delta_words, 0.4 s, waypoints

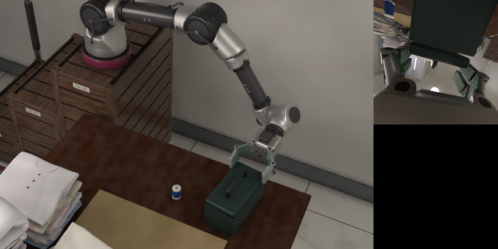R 224 1295 1144, -55 17 -82, 83 -4 -56, 99. Camera 1419, 2 70 72, 100 -3 0

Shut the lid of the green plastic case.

R right 1 down 7 tipaway 2 tipleft 2 open 13
